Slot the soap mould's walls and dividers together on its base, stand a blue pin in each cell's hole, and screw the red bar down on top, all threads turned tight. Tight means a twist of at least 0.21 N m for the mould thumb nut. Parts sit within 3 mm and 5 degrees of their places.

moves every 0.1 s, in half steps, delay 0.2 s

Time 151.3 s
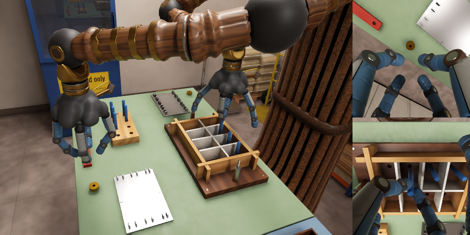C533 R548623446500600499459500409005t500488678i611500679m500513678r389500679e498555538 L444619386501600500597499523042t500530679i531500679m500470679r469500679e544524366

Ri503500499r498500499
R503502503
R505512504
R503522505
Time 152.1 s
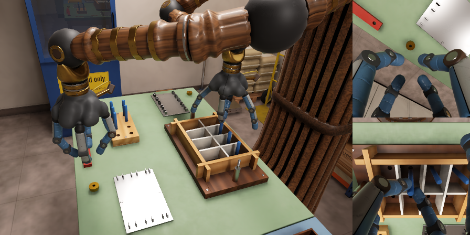C533 R548627447500600500459500409006t500488678i615500678m500513678r385500677e499557539 L444619386501600500597499523042t500530679i531500679m500470679r469500679e544524366

R503512503
R502510501
R502506501
hold
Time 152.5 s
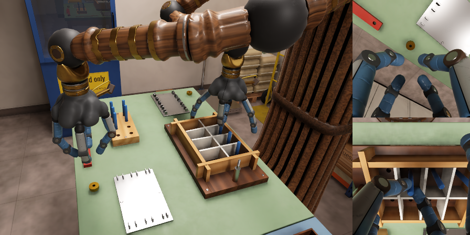C533 R548630447500600500459500409006t500488678i615500678m500513678r385500677e500557539 L444619386501600500597499523042t500530679i531500679m500470679r469500679e544524366

hold
R502506501
R502512501
R503514503
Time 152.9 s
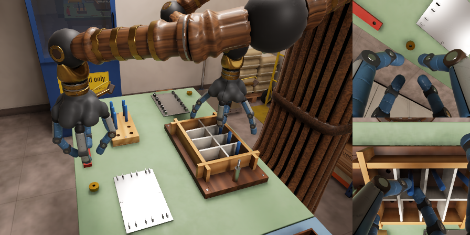C533 R548631447500600500459500409006t500488678i615500678m500513678r385500677e500557539 L444619386501600500597499523042t500530679i531500679m500470679r469500679e544524366

R503512503t500511494m500484491
Rt500504498m500495497
Rt500499500m500501500
Rt500499500m500501500
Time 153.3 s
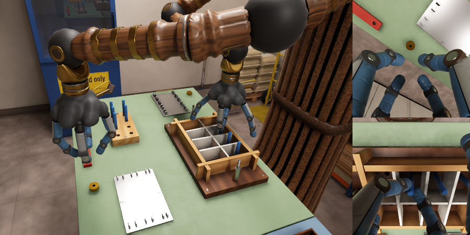C533 R548634447500600500459500409006t500487678i615500678m500513678r385500677e501558540 L444619386501600500597499523042t500530679i531500679m500470679r469500679e544524366

R502496501t500498499m500501499
R502492501t500498499m500502499
R502486501t500494500i506500497m500506500r494500497
R502476501t500494500i517500491m500507500r482500490
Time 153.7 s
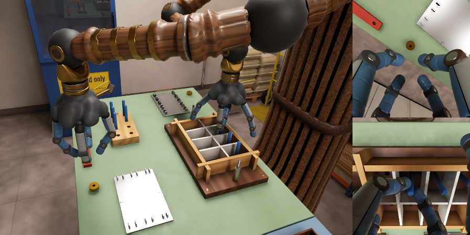C533 R548634447500600500459500409011t500485678i615500678m500515678r385500677e501558540 L444619386501600500597499523042t500530679i531500679m500470679r469500679e544524366

R502466501t500495501i521500488m500505501r479500489
R503462500i520500487r483500490
R502464501i515500489r486500490
R491460505i511500492r494500494e484478500
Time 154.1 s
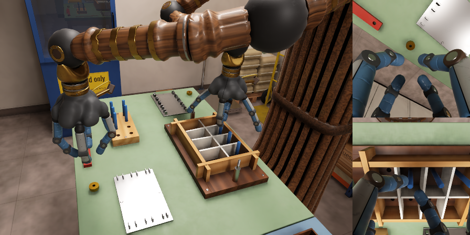C533 R548628447500600499459500409023t500479679i632500669m500521678r366500668e500557539 L444619386501600500597499523042t500530679i531500679m500470679r469500679e544524366

R471456510i507500494r494500495
R442468517r495500496
R418482523r497500497
R405492530i504500496r495500496
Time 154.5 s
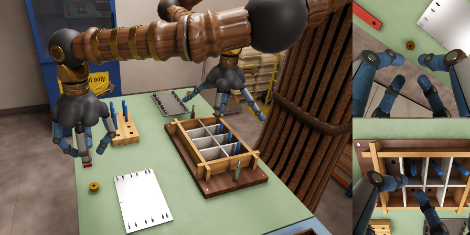C533 R543620448500600499459499409024t500478679i644500659m500522679r361500664e497553540 L444619386501600500597499523042t500530679i531500679m500470679r469500679e544524366

R399498530i503500497r495500496
R399498530r495500496e488462552
R400498529r495500496
R399496527i503500497
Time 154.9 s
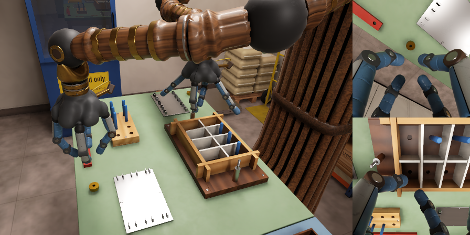C533 R522618454500600500459500409024t500478679i642500661m500522679r357500660e494546553 L444619386501600500597499523042t500530679i531500679m500470679r469500679e544524366

R400498529
R400498529i503500497
R402498527i503500497e492470522
R399496527i503500497
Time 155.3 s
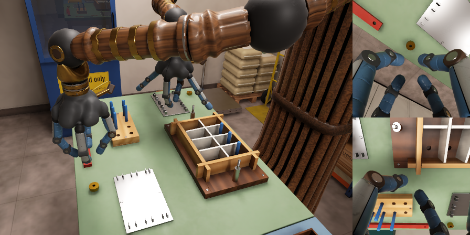C533 R499618461501600500459500409024t500478679i640500663m500522679r354500658e492540563 L444619386501600500597499523042t500530679i531500679m500470679r469500679e544524366

R400496526i503500497
R400496529
R403498528
R410504524e491484495
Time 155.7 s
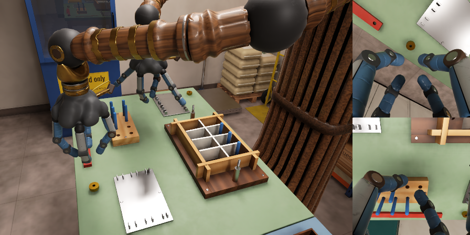C533 R476618467501600500459500409024t500478679i638500665m500522679r354500658e491534569 L444619386501600500597499523042t500530679i531500679m500470679r469500679e544524366

R422514521e492490488
R449524514i506500495e496502486
R475530508
R493520502
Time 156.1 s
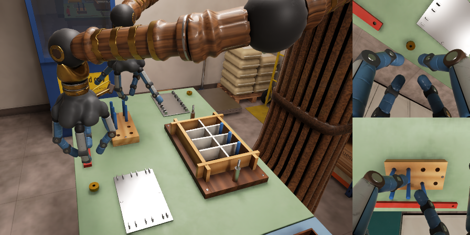C533 R457620472501600500459500409024t500478679i637500665m500522679r354500657e490531570 L444619386501600500597499523042t500530679i531500679m500470679r469500679e544524366

Ri505500496
Ri505500496
Ri505500496
R503502500i504500496
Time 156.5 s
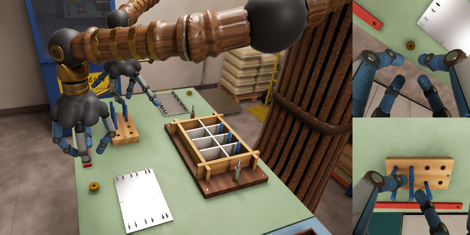C533 R455624472500600500459500409024t500478679i641500662m500522679r354500657e490532569 L444619386501600500597499523042t500530679i531500679m500470679r469500679e544524366

R503512500
R503524500502500501500
R503530497
R503530497
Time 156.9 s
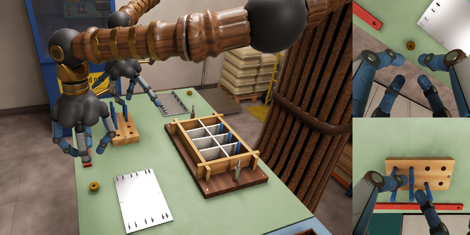C533 R455626472500600500459500409024t500478679i645500658m500522679r354500657e491533569 L444619386501600500597499523042t500530679i531500679m500470679r469500679e544524366

R503526500
R504518501t500503500m500497500
R504510501t500506500m500495500
R502506501m500495500
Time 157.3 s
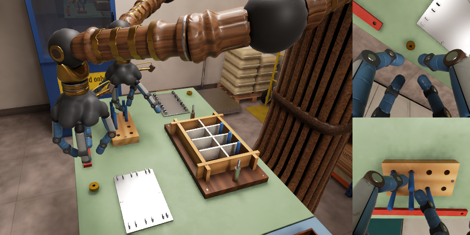C533 R455632472500600500459500409024t500478679i646500658m500522679r354500657e492537567 L444619386501600500597499523042t500530679i531500679m500470679r469500679e544524366

Rt500506500m500494500
Rt500506500m500494500
Rt500506500m500494500
Rt500502499m500497499
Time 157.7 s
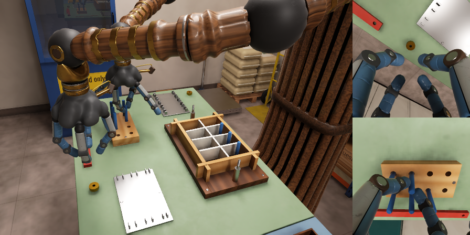C533 R455634472500600500459500409011t500485679i646500658m500516679r354500657e492538567 L444619386501600500597499523042t500530679i531500679m500470679r469500679e544524366

Rt500512491i497500503m500480487r503500503
Rt500524483i493500506m500465473r507500506
R503498500t500531476i492500506m500457462r507500506
R503494500i492500506m500458464r508500506
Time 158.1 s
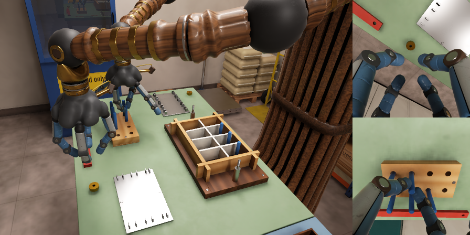C533 R455634472500600500459500409006t500487679i645500659m500513679r355500658e492538567 L444619386501600500597499523042t500530679i531500679m500470679r469500679e544524366

R503488500t500526482i492500506m500464472r508500506
R503478500t500520487i492500505m500471479r508500506e494488495
R503470500t500515491i492500505m500479486r508500505e491482495
R503458500t500514492i492500505m500480487r508500505e491480498
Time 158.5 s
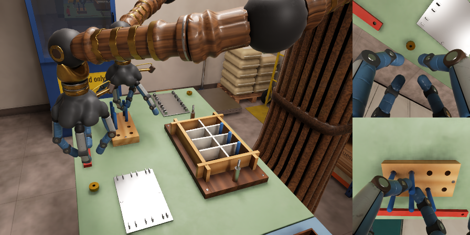C533 R455632472500600500459500409005t500488678i635500666m500512678r365500666e492537567 L444619386501600500597499523042t500530679i531500679m500470679r469500679e544524366

R507446495i492500505m500479487r508500505e490478499
R527438481i492500505r508500505e488478490
R548438465t500516490i491500504m500477485r507500504e487482481
R565456450t500520487i493500504m500472481r504500502e487492466
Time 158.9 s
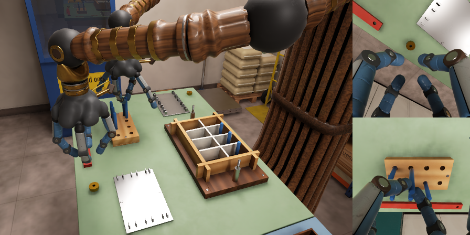C533 R456622471499600500459500409006t500488679i625500673m500513679r374500672e490533569 L444619386501600500597499523042t500530679i531500679m500470679r469500679e544524366

R577476439t500523485i494500503m500468477e489502454
R584488434t500525483m500465473r502500500e491510445
R582492436t500528480m500461468r502500501e493514442
R584494437t500530478m500458464r503500501e496516439
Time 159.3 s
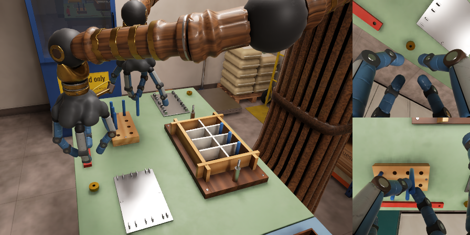C533 R471614460499600500459500409005t500488678i617500677m500513678r380500675e488530564 L444619386501600500597499523042t500530679i531500679m500470679r469500679e544524366

R583492439r503500501e497514438
R584492437e498514433
R584494437e500514432
R584494437e502514429
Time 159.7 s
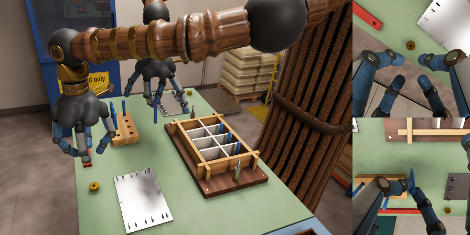C533 R488613446499600500459500409005t500489678i615500677m500513678r384500677e487533551 L444619386501600500597499523042t500530679i531500679m500470679r469500679e544524366

R581492437e505512429
R581492437e508510425
R583492439498500499500e510510422
R584494440e515512423
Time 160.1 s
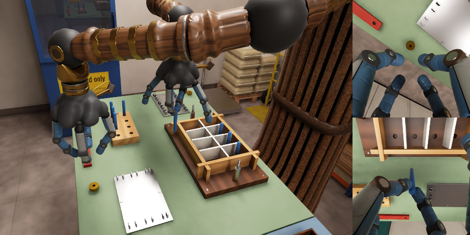C533 R506612432499600501459500409005t500489678i615500677m500513678r384500677e487536536 L444619386501600500597499523042t500530679i531500679m500470679r469500679e544524366

R581494440e517510420
R581498440e521510419
R576508444e526514425
R555532460e527522449
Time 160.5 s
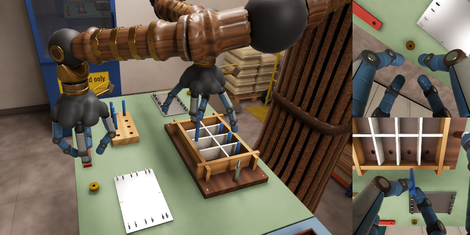C533 R524611418500600501459500409005t500489678i615500677m500513678r384500677e490538518 L444619386501600500597499523042t500530679i531500679m500470679r469500679e544524366

R529552480e522526477
R513548497
R502532504
R499516504
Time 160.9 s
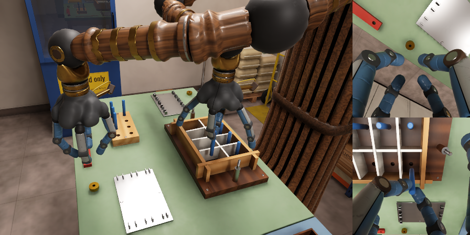C533 R534619410500600501459501409005t500489678i615500677m500513678r384500677e496542506 L444619386501600500597499523042t500530679i531500679m500470679r469500679e544524366

Rt500525482i498500500m500463471r502500501
Rt500520487i495500502m500470479r506500503
Rt500514492i495500502m500478486
Ri499500501m500479487r502500501
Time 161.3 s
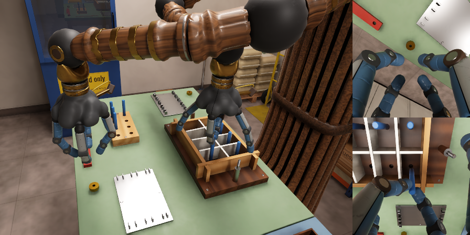C533 R534622410500600500459500409005t500489678i614500678m500513678r385500677e497544507 L444619386501600500597499523042t500530679i531500679m500470679r469500679e544524366

Ri502500499r498500499
hold
R500498506
Ri502500499r498500499
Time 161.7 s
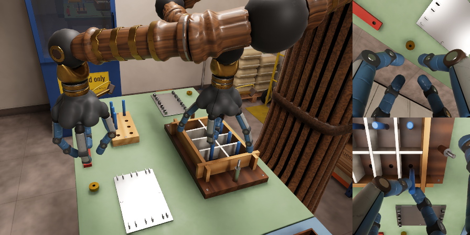C533 R534622410500600500459500409006t500488679i612500679m500513679r388500679e497544507 L444619386501600500597499523042t500530679i531500679m500470679r469500679e544524366

hold
hold
R500514503
R499530504
R500532506
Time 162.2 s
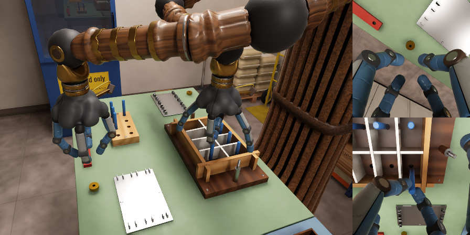C533 R534622411500600500459500409006t500488679i614500677m500513679r386500678e497544507 L444619386501600500597499523042t500530679i531500679m500470679r469500679e544524366

R502524504
R502518504
R500514503
R502510501e500498494
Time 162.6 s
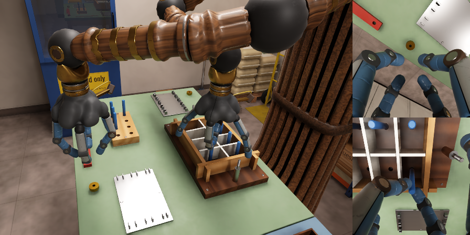C533 R534628411500600500459500409006t500488679i614500677m500513679r385500677e498547508 L444619386501600500597499523042t500530679i531500679m500470679r469500679e544524366

R502510501
hold
hold
hold
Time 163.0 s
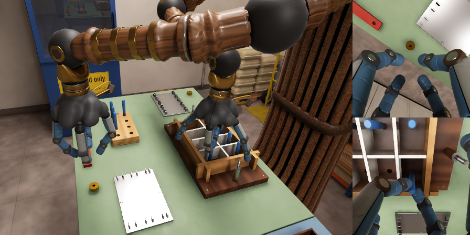C533 R534631411500600500459500409006t500488679i614500677m500513679r385500677e499548508 L444619386501600500597499523042t500530679i531500679m500470679r469500679e544524366

R500504503
R502512501
R502514501
R502512501t500511493i501500500m500484490
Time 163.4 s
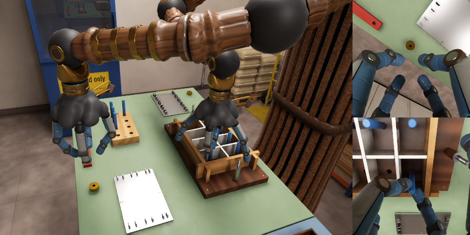C533 R534632411500600500459500409006t500488679i614500677m500513679r385500677e499548508 L444619386501600500597499523042t500530679i531500679m500470679r469500679e544524366

Rt500504498m500494497
Rt500499500i499500500m500501500
R502500504t500499500i499500500m500501500
R502498504t500498500m500502500
R503494503t500498500m500502500
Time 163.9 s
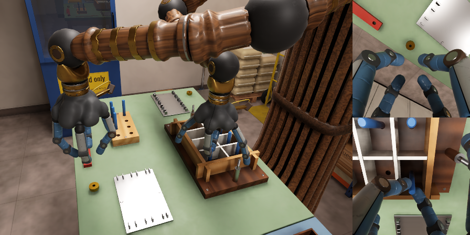C533 R534634411500600500459500409008t500487679i615500677m500514679r385500677e500549508 L444619386501600500597499523042t500530679i531500679m500470679r469500679e544524366

R503486503t500494500i506500497m500505500r494500497 L503500503
R502474501t500493500i516500492m500506500r483500491 L503516503
R500466503i517500491r483500491 L503536503
R500462503i520500488r483500490 L502558504
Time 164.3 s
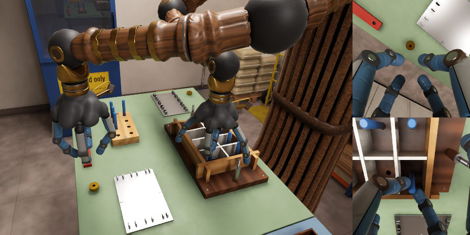C533 R534633411500600500459500409014t500484679i615500677m500517679r385500677e499549508 L444619386501600500597499523042t500530679i531500679m500470679r469500679e544524366

R499462504i517500488r485500489e488478495 L502568504
R489458509r487500490 L503570503
R473456517i508500494 L502566501
R446466530r495500496 L503552503
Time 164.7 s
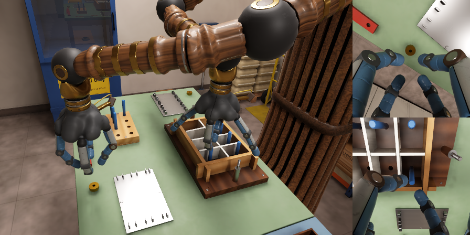C533 R534625411500600500459500409024t500478679i638500664m500522679r364500665e497545508 L444631386501600500597499523042t500530679i531500679m500469679r469500679e543531371

R425482546 L502536504
R411492553i501500499e477482564 L503518503
R407496552e479480563
R407498552e483482561
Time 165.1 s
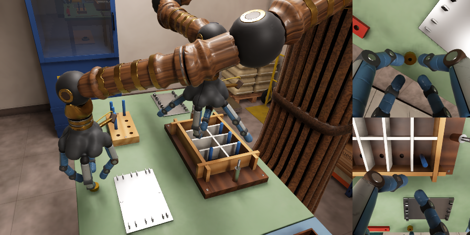C533 R523619417500600500459500409024t500478679i646500658m500522679r355500658e493541517 L444643386501600500597499523042t500530679i531500679m500469679r469500679e542536379

R408498554e485484558
R407496552e489482553 Le491494514
R407498552e490482549
R407498552
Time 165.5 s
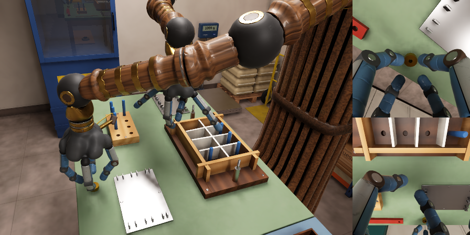C533 R502618428500600500459500409024t500478679i646500657m500522679r354500658e488537532 L444644386501600500597499523042t500530679i531500679m500469679r469500679e542537379

R407498552
R408496551
R408496551
R408496551e494480526
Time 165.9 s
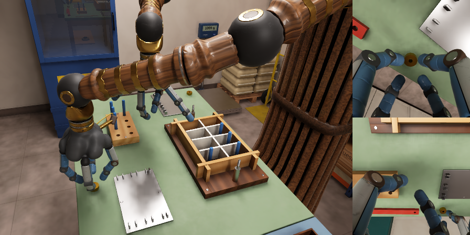C533 R480618440501600500459500409024t500478679i646500657m500522679r354500658e487534543 L444644386501600500597499523042t500530679i531500679m500469679r469500679e542536378

R411498551e493478520
R415504549
R426514542
R453526528
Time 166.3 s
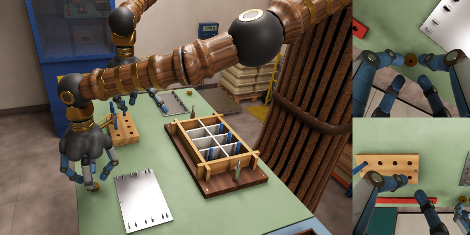C533 R460618451501600500459500409024t500478679i646500657m500522679r354500658e486530551 L444644386501600500597499523042t500530679i531500679m500469679r469500679e542536378

R477530515
R493520505
hold
hold
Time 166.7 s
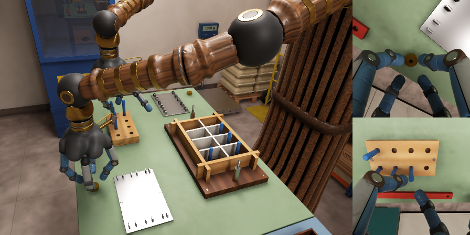C533 R448623457501600500459500409024t500478679i646500657m500522679r354500658e487532553 L444644386501600500597499523042t500530679i531500679m500469679r469500679e542536378

hold
hold
hold
R504498498
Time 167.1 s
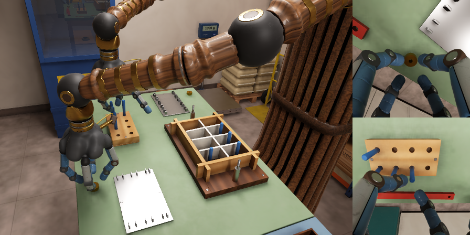C533 R447624458500600500459500409024t500478679i646500657m500522679r354500658e487532553 L444644386501600500597499523042t500530679i531500679m500469679r469500679e542536378

hold
R504498498
hold
hold
hold
